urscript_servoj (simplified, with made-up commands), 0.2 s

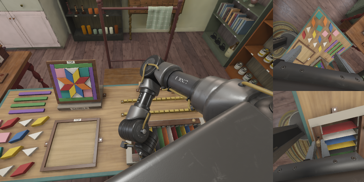R joints 67 6 -127 129 -72 -44 -34, 242 -103 100, 0 0 -100, 92 -39 0, 17. L joints 117 32 -135 50 -82 35 -162, 640 516 432, -2 -1 -100, 99 11 -2, 110. Torso joints 911. Camera 141 5 803, 52 -30 -80, -46 -89 3
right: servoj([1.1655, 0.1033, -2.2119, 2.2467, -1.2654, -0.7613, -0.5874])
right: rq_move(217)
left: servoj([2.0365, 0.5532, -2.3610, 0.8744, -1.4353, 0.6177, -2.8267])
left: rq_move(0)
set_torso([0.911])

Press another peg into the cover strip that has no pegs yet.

right: servoj([1.1653, 0.1043, -2.2121, 2.2473, -1.2655, -0.7617, -0.5876])
right: rq_move(255)
left: servoj([2.0317, 0.5533, -2.3591, 0.8727, -1.4323, 0.6161, -2.8217])
